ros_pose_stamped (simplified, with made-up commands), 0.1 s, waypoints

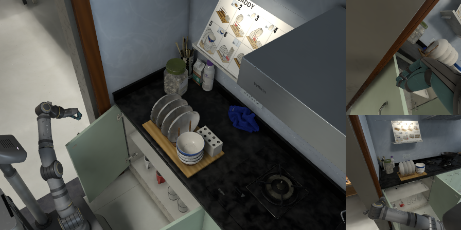R 349 423 829, 24 5 -97, 92 -33 21, 0, tips 12 36 104, 18 44 105, 4 41 105. Base. Camera 34 -867 2323, 39 51 -77, 80 -60 0
pose: {position: {x: 0.3486, y: 0.4225, z: 0.8286}, orientation: {x: 0.807, y: 0.577, z: 0.113, w: 0.050}}
gripper: {position: 0.0000}
thumb: {thumb_x: 0.0123, thumb_y: 0.0362, thumb_z: 0.1037}
index: {index_x: 0.0183, index_y: 0.0435, index_z: 0.1054}
middle: {middle_x: 0.0037, middle_y: 0.0415, middle_z: 0.1047}
base: {forward: 0.0000, left: 0.0000, turn_left: 0.000}

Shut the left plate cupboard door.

pose: {position: {x: 0.3149, y: 0.4332, z: 0.8018}, orientation: {x: 0.813, y: 0.577, z: 0.063, w: 0.050}}
thumb: {thumb_x: 0.0129, thumb_y: 0.0393, thumb_z: 0.1030}
index: {index_x: 0.0174, index_y: 0.0409, index_z: 0.1043}
middle: {middle_x: 0.0037, middle_y: 0.0404, middle_z: 0.1047}
base: {forward: -0.0001, left: -0.0001, turn_left: 0.000}
